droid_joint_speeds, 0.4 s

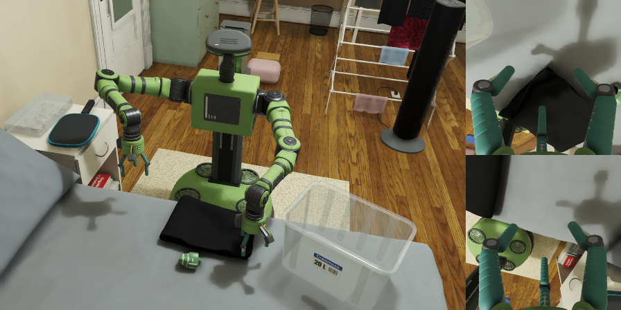R joints 120 61 -116 112 -80 78 -3, 461 -269 174, 13 5 -99, 77 -64 7, 89. L joints 84 22 -86 44 83 -85 -87, 636 223 70, 4 1 -100, 94 -34 3, 100. Torso joints 376. Camera 1692 281 1222, -80 -11 -58, -18 98 6

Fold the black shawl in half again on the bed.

[0.00, 0.00, 0.00, 0.00, 0.00, 0.00, 0.00, 0.13, 0.01, 0.12, 0.03, 0.24, 0.04, -0.04, -0.24, 0.11, 0.000]
